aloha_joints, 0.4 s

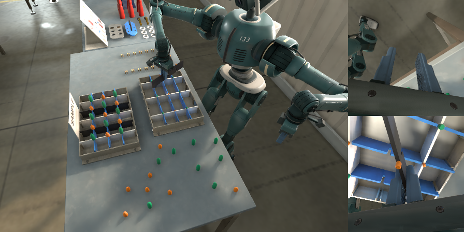R joints 105 58 -113 122 -87 79 54, 372 -233 106, -3 -1 -100, 14 -99 0, 4. L joints 129 106 -112 126 -89 108 -52, 275 445 175, 1 0 -100, 96 27 0, 32. Torso joints 411. Base. Camera 931 558 898, -40 -50 -76, -78 62 0
[2.253, 1.852, -1.961, 2.193, -1.558, 1.887, -0.916, 0.29, 1.840, 1.014, -1.966, 2.136, -1.512, 1.377, 0.942, 0.03, 0.411, 0.000, 0.000, 0.000]

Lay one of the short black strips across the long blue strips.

[2.253, 1.852, -1.961, 2.192, -1.558, 1.887, -0.917, 0.29, 1.788, 0.679, -1.916, 1.871, -1.434, 1.333, 1.312, 0.00, 0.411, 0.000, 0.000, 0.000]
